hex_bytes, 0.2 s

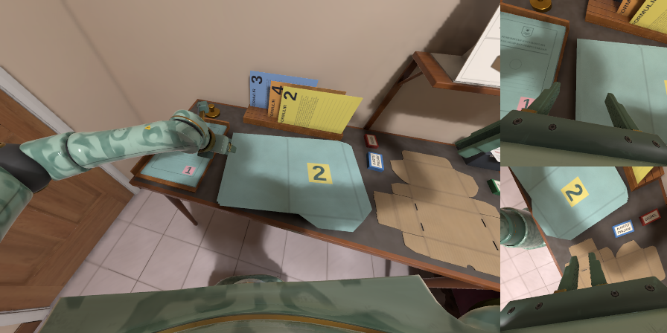R 484 278 252, -23 97 12, 45 0 89, 19. L -98 415 377, 18 82 55, 96 -1 -29, 81. Base. Head -3 54. Camera 573, 0 81 58, 100 0 0

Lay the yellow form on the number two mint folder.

800800800800800800D3F800800800800800800433936894899800800
